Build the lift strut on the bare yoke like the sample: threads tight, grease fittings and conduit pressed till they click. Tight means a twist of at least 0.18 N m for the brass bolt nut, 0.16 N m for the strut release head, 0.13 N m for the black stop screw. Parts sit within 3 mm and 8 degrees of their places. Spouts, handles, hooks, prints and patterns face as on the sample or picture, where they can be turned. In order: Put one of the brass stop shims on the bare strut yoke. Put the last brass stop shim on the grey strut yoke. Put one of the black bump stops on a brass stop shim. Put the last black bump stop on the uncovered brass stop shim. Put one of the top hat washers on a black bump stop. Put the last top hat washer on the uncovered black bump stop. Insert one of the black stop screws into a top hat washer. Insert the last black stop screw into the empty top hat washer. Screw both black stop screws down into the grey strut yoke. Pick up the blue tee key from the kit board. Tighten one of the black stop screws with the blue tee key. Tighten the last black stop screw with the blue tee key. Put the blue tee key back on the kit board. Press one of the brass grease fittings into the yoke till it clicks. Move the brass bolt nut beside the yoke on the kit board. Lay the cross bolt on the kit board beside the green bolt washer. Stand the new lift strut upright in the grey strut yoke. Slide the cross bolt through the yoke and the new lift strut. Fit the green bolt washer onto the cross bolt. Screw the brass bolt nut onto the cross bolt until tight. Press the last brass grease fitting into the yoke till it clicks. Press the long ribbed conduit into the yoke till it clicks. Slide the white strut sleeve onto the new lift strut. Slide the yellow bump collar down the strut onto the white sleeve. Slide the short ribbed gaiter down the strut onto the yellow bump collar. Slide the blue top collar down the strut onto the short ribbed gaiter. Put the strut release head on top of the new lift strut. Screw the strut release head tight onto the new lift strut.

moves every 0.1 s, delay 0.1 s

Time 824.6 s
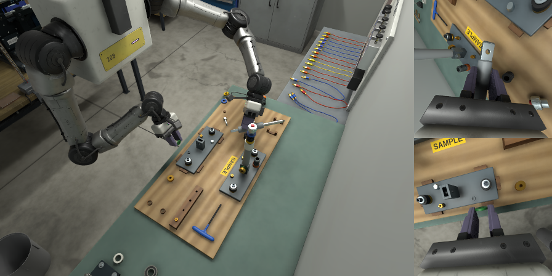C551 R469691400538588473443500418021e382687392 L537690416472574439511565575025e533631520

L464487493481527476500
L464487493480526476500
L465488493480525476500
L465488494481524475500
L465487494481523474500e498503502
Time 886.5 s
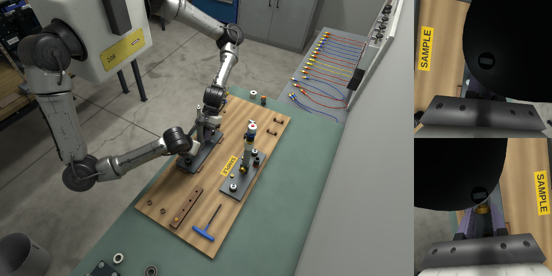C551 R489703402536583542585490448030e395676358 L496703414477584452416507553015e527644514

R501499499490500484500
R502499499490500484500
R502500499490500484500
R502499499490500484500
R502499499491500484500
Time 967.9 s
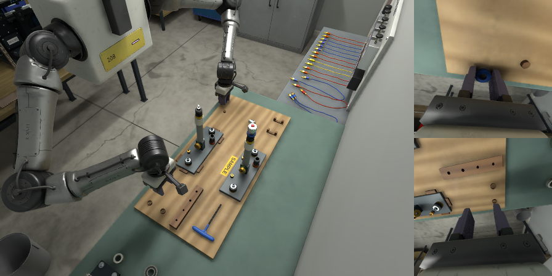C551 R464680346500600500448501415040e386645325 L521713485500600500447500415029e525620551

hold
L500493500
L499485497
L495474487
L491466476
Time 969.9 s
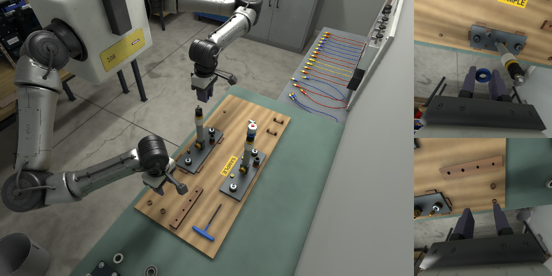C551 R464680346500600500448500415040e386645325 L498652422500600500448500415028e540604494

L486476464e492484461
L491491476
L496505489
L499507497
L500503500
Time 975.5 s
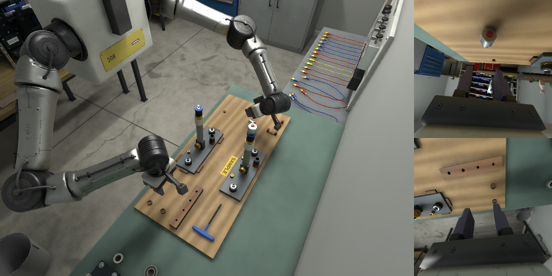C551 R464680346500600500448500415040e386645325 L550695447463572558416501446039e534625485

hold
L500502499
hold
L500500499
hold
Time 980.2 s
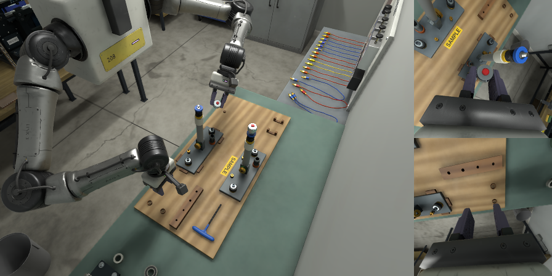C551 R464680346500600501448501415040e386645325 L507657417470579447405474516027e536621522

L467467479475505489500
L471477482480503491500
L482491489487502494500e498510495
L493504496493501497500
hold
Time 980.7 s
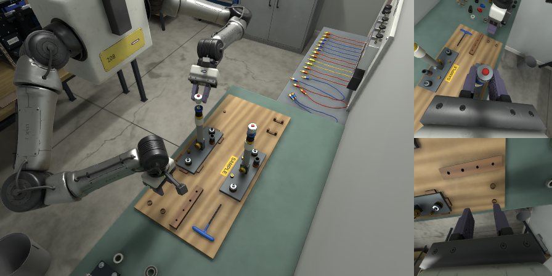C551 R464680346500600500448500415040e386645325 L492645409476559423404499528027e535626519

L501502500499500500500
L501500500
hold
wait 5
L500501500
L500504500501500499500
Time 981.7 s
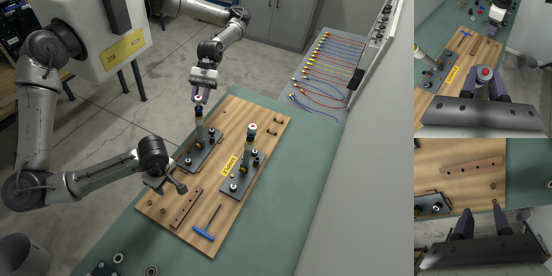C551 R464680346500600500448501415040e386645325 L493646409477558422404499528027e534627520

L500506501
L500506501
L500505501
L500505500
L500504500
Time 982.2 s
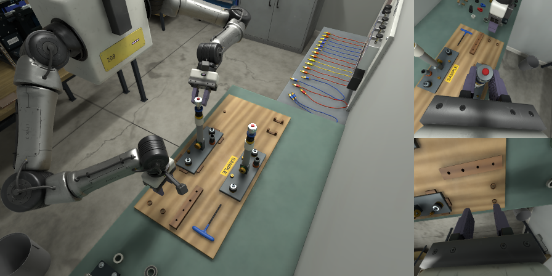C551 R464680346500600500448501415040e386645325 L493648409477559422404500528027e534628520

hold
hold
L500500500500500500510
hold
hold
hold
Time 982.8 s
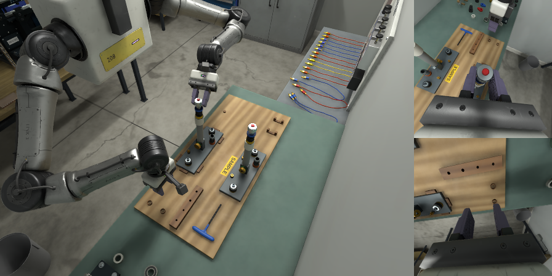C551 R464680346500600500448501415040e386645325 L493649409477559422404500528029e533629521

R500499500 L500500500501500500500
R501495502501498498500 L500498500503499501500
R503491506502496495500 L500494500505497502500
R507491519503491489500 L500488501510493505500
R512494535503486483500 L500482502516490508500
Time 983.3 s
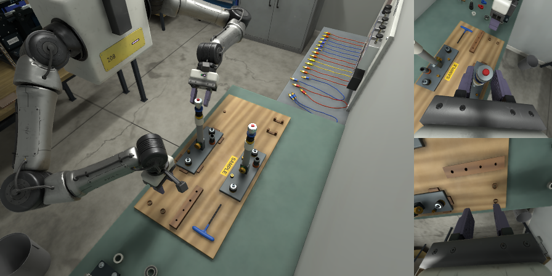C551 R465678347504600502450504413040e385645325 L493648409478561424404497526037e534628519

R516499547503482478500 L501478502521485509500
R518503552503481475500 L501476502524482509500
R518505553502481473500 L500474500525480508500
R518505555500481472500 L499476498525478507500e507464459
R518504554498482471500 L499489495525477505500e502470457
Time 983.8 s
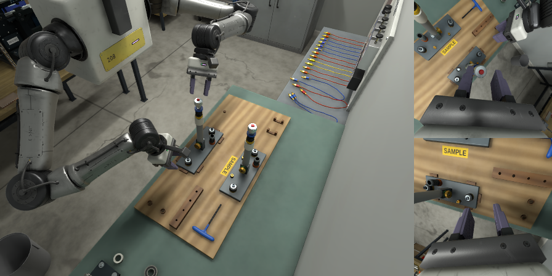C551 R473677371541590514486521403040e382652331 L493636410485584447403478492037e539615504

R518504554497483471500 L498504493524476504500e497482457
R517504553495485471500 L498518495523475502500e495492463
R519503551494487471500 L500525500522476500500
R523501541494490476500 L501525503519479498500
R525501529495493482500 L501521503515482497500
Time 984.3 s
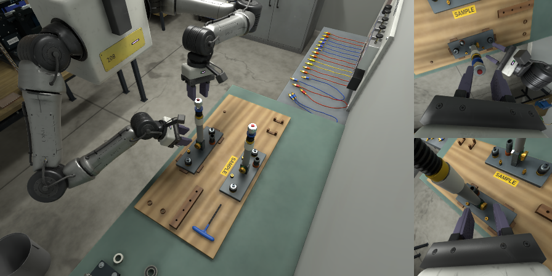C551 R483679400576560526525510404040e380667345 L492640408495599485419487442037e538606483

R523501517497496489500 L501514501509488498500
R518501509 L500508501504495499500
R512500504 L501504501502498499500
R507500501
R503500500
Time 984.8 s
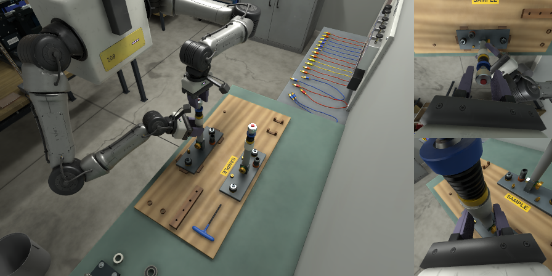C551 R494679409584547529532501405040e387673353 L493647409500600500432500427037e536607478

hold
hold
R500500500500500500474 L500500500500500500497
hold
hold
hold
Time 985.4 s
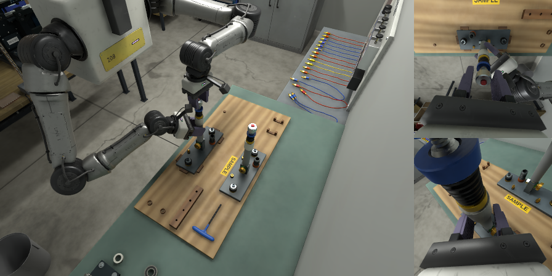C551 R494679409583547529532501405035e388673353 L493647409500600501432500427037e536607477

hold
hold
hold
hold
L491499508
L484499513
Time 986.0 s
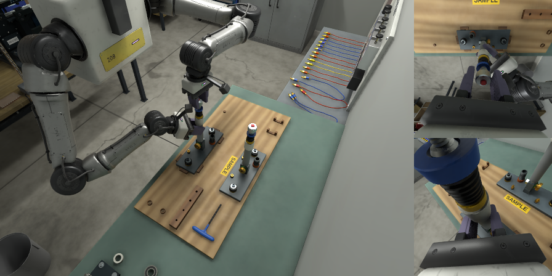C551 R494679409584547528532500405026e388673353 L493647409500600500432500427034e536607477

R499500501 L486500508
L495500497
L513500482
R500500502500500500500 L528500473499500500497
R500500502 L526500483
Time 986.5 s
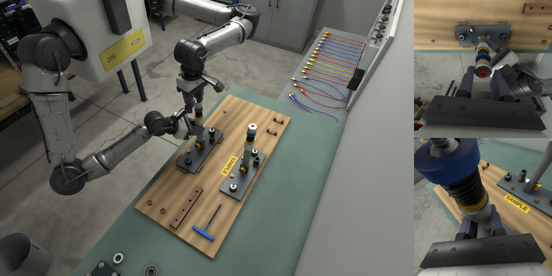C551 R494679409584546529532501405026e387673353 L490647409500600501432501427034e536608476

L514500502
L491500521500500500500
L473500529
L474501518
L487501498
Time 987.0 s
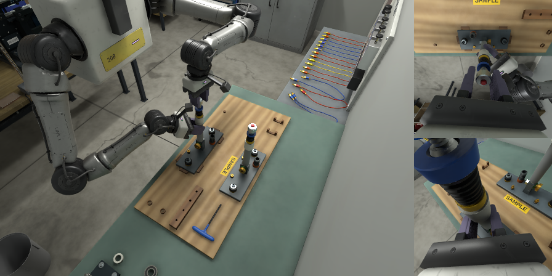C551 R494679409584547528532498405026e388674354 L492646412500600500432500427032e537608479

L509500479
L527500472e498494491
L526500484
L513500502
L490500520
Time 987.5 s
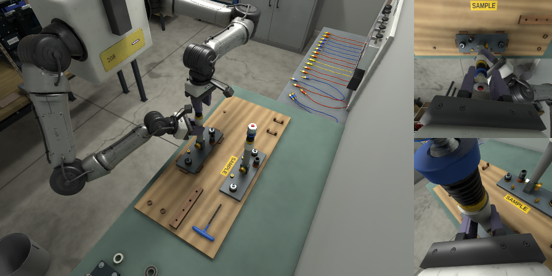C551 R494679409584547528532500405026e387674354 L496647405500600501432500427031e536607476

L473500529
L474501518
L487501499
L510500479
L527500472
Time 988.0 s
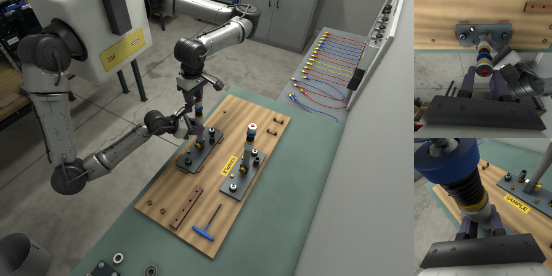C551 R494679409584547528532500405026e388674354 L488647412500600500432500427032e536608477

L526500483
L513500502
L490500521
L473500529
L474501518e500499500
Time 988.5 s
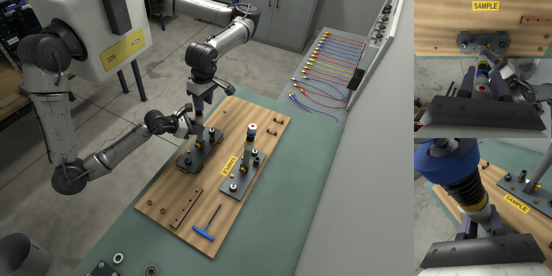C551 R494679409583548528532498405026e388674354 L495647408500600500432500426032e537608478

L487501499
L510500479
L527500471
L526500483
L513500502
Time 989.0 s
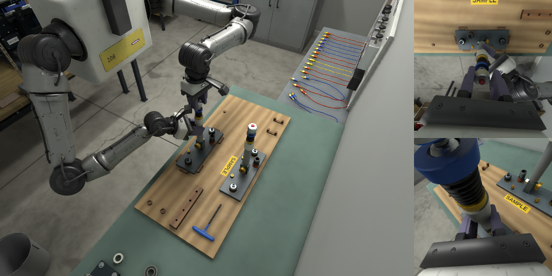C551 R494679409584546529532501405026e387674353 L494647406500600501432501426031e536607475

L490500521
L473500529
L474501518
L487501499
L509500480
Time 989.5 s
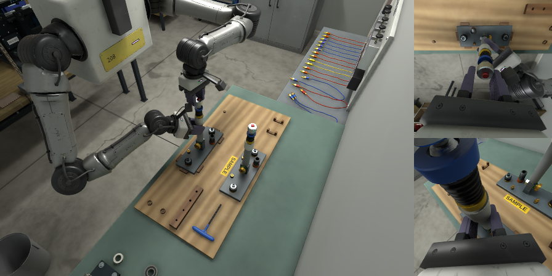C551 R494679409584547528532499405026e388674354 L489647413500600500432500427031e537608479

L527500472
L526500483
L513500502
L490500521
L474500530
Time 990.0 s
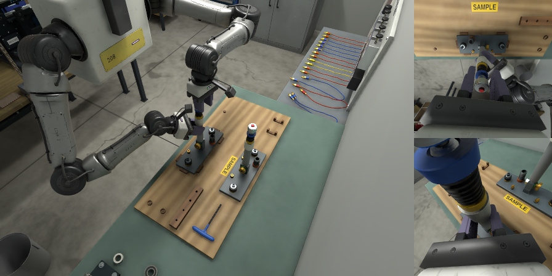C551 R494679409584547528532499405026e388674354 L497647406500600500432500426032e536608477

L478501523e502499507
hold
L500500502
hold
L499500501
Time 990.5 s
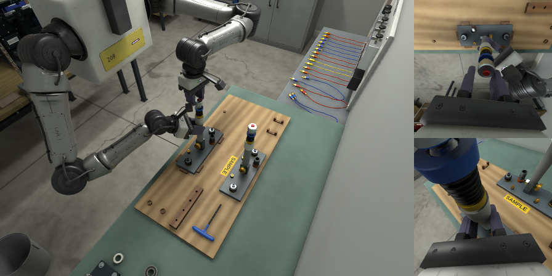C551 R495679409583548528532499405026e388674354 L490647413500600500432500427032e537608480

L496500497
L495500490
L510500478
L527500472
L526500484
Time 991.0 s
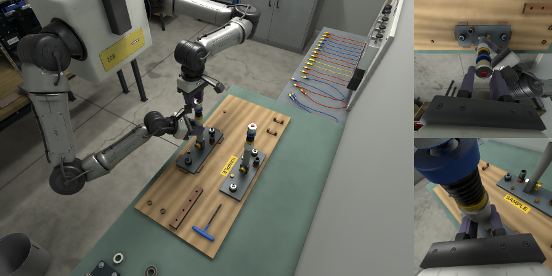C551 R494679409584546529532501405026e387673354 L490647409500600501432500427032e536608476

L513500502
L490500521
L473500529
L474501518
L487501499
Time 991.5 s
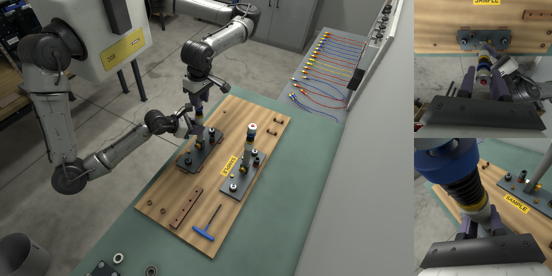C551 R494679409584548528532498405026e388674354 L492647411500600500432500427031e537608479

L509500480
L526500472
L526500483
L513500502
L490501521
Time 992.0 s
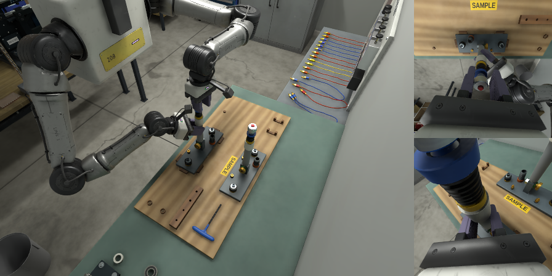C551 R494679409584546529532501405026e387673354 L496647405500600500432500427031e536608476

L473501529e503500510
L474501518
L487500499
L509500480
L527500472
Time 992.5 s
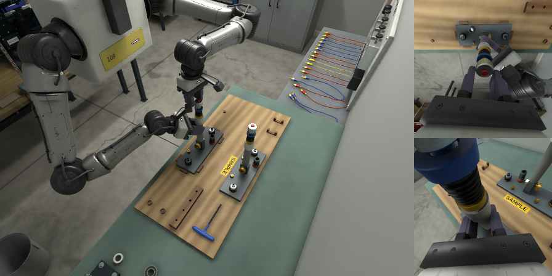C551 R494679409584547528532500405026e387673354 L488648412500600500432500427032e536608478

L526500483
L512500502
L490500521
L473500529
L474501518
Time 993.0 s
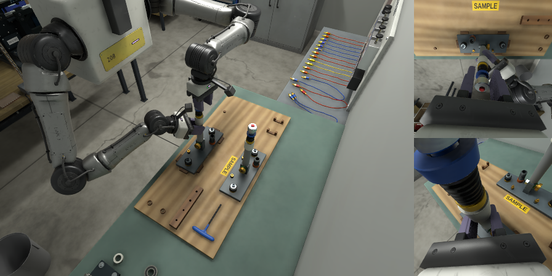C551 R494679409584548528532498405026e388674354 L495647408500600500432500426032e536608478

L487501499
L509500480
L527500472
L526500483
L513500502
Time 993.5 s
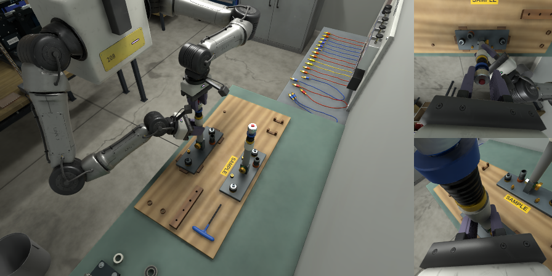C551 R494679409584546529532501405026e387673353 L494648406500600501432501426032e536608476

L490500521
L474500529500501500503e503500510
L479501518
R500500499 L494500500
L505500490
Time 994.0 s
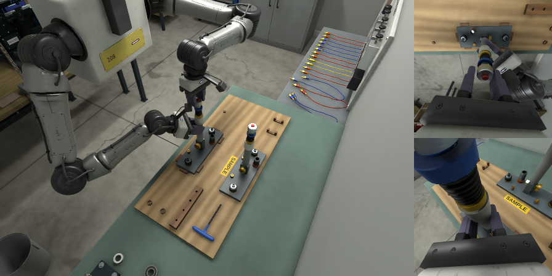C551 R494679409584547528532499405026e388674354 L490648413500600500432500427035e537608479

L509500489
L507500494
hold
hold
hold
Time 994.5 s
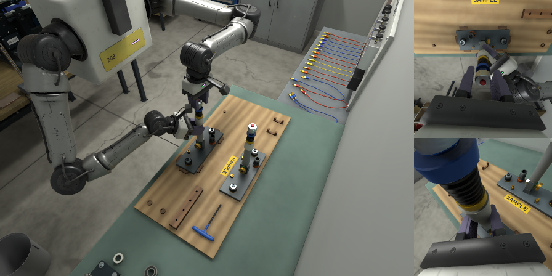C551 R494679409584547528532500405026e388674354 L493648409500600500432500427035e536608478

hold
hold
hold
hold
L499500501
L499500501500500500484
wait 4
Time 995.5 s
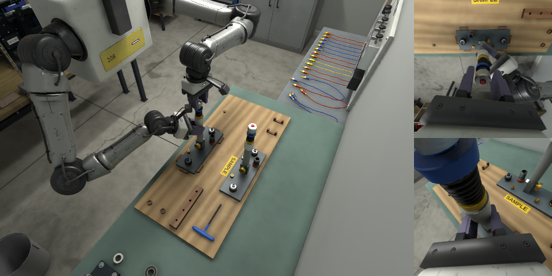C551 R494679409584547528532500405026e388674354 L493648409500600500432500427033e536608478

hold
L500501501500501500500
L500501501500511500491
L500501501500523500500
L500501500500538500500
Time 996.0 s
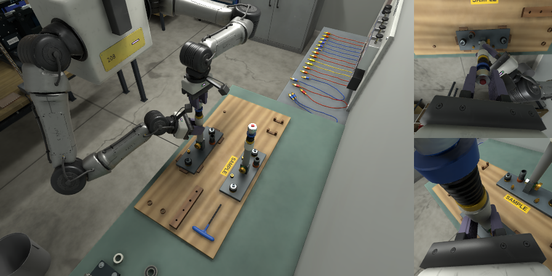C551 R494679409584547528531500405026e388674354 L493648409500600500427500431027e536608478

L500501500500550500500
L500500501500555500500
L500500501500556500500
L500500501500556499500e501493500
L500500500500556500500
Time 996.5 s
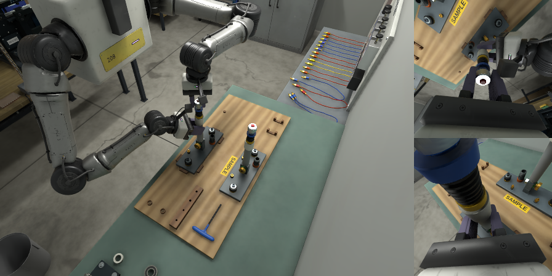C551 R494679409584547528531500405026e388674354 L492648409500600500401500510027e537606478

L500500500500556500500
L500500500500556500500
L500500501500557500500
L500500501500554500500e500493499
L499500501500544500500
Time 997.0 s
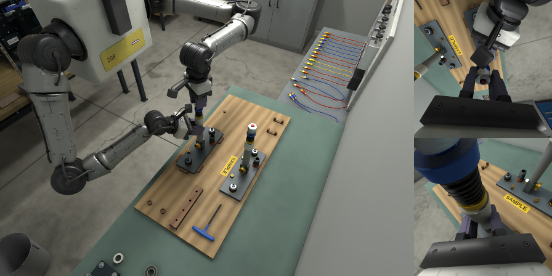C551 R494679409584547528531500405026e387674354 L493648409500600500457500590027e537604478

L499500500500532500500
L499500500500519500500
hold
hold
L501500501500501500511
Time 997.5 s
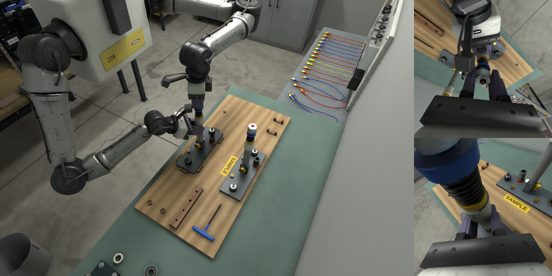C551 R494679409584547528531500405026e387674354 L492648409500600500505500600027e537602477

hold
hold
hold
hold
hold
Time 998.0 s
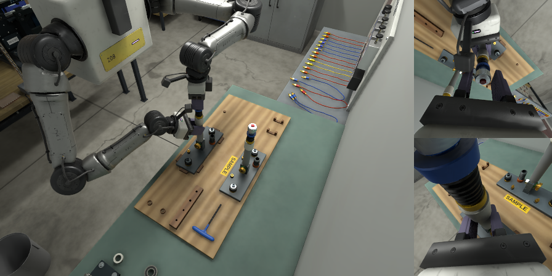C551 R494679409584547528532500405026e388674354 L493648409500600500506500600038e537602478

hold
hold
R500500501501500500514
hold
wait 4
R497500499 L499498500
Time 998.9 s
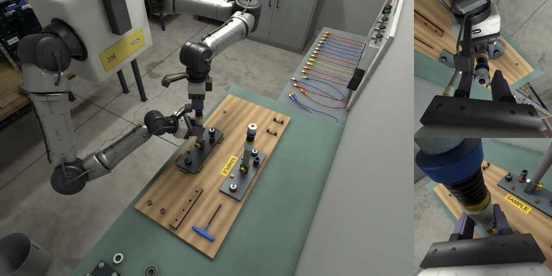C551 R494679410584547529532500405040e388674354 L493648409500600500506500600038e537602478

R493500498 L500495500
R486499493500500500510 L501488501500500500512
R477498487 L502479503
R472494477 L507476512
R473487465 L516480526
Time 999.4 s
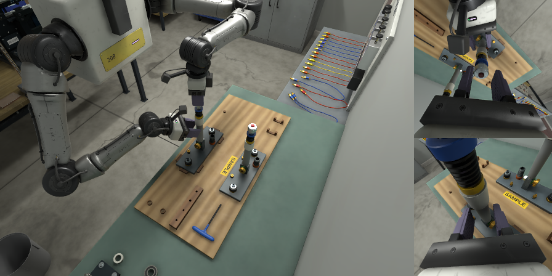C551 R488679407584547529532500405040e381672351 L493643410500600500506500600038e537599478

R478482457 L523486536
R482479454 L525491541
R483480453 L525494541
R483484454 L525495541e503495552
R487492462 L525497540e499495551
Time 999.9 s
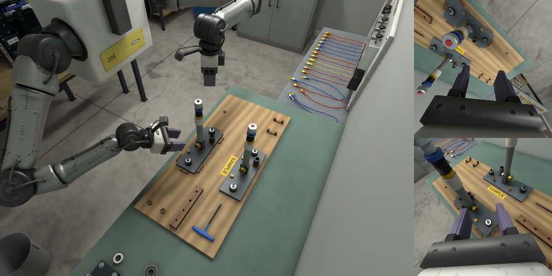C551 R476669384584547529532501405050e365650332 L504635428500600499506500600050e541596501

R493504478 L523501538
R498508492 L518506530
L509510516
L503509504
hold
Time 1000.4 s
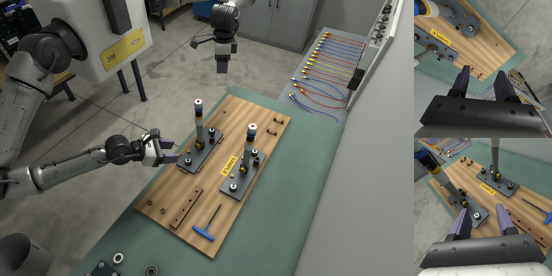C551 R472669373584546529532501405050e359639326 L515637445500600500506500600050e540596523

L500501500
R500501501
hold
hold
hold
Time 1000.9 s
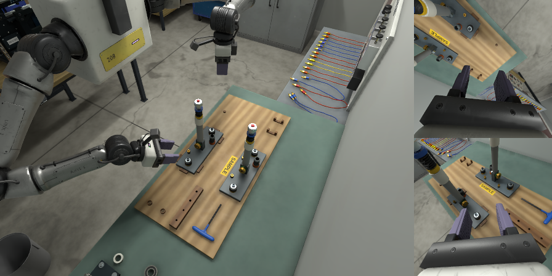C551 R472669373584546529532500405050e359639327 L515638445500600500506500600050e540597523

hold
hold
hold
hold
hold
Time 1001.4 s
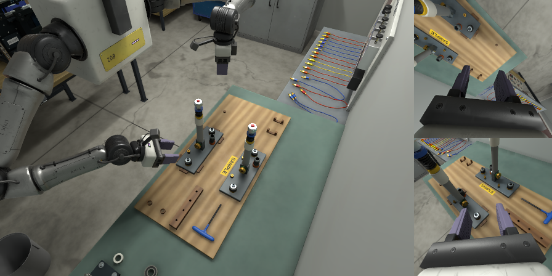C551 R472669373584547529532500405050e359639327 L515638445500600500506500600050e540597523

hold
hold
hold
hold
hold
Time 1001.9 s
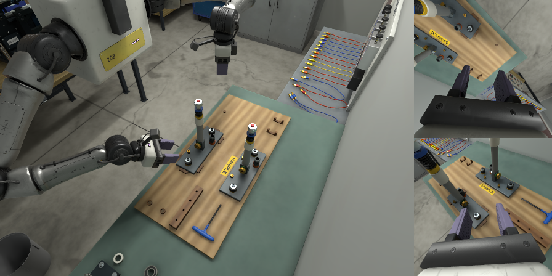C551 R472669373584547529532500405050e359639327 L515638445500600500506500600050e540597523

done
